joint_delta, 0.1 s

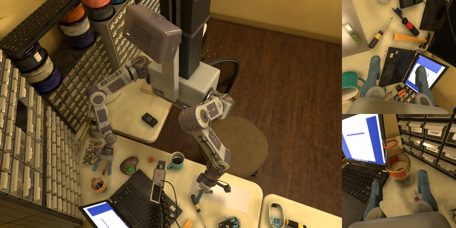R joints 87 25 19 85 -42 40 -68, 519 -182 112, 88 29 -37, 32 -95 0, 72. L joints 131 -11 -45 131 -49 17 66, 368 325 231, 50 0 -87, 86 -9 50, 72. Torso joints 596. Base. Camera 621 355 1282, -43 -30 -85, -54 84 -2

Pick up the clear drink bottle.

R455457547371586453581500 L500501500500499499499500 B500500500
